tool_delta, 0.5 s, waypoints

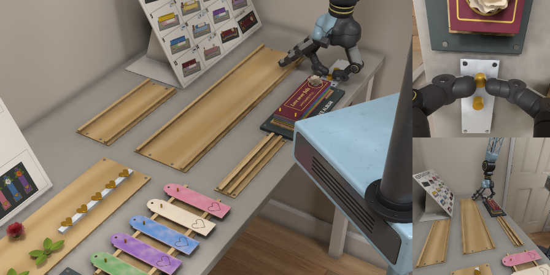R 315 840 1396, -3 100 1, -84 -3 54, 10, tips 0 -18 158, 30 123 158, 0 15 160, -30 125 157. Camera 853, 0 60 80, 100 1 0

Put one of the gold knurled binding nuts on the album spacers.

R501500488500500500490t500503498i500496504m500494497r500493506
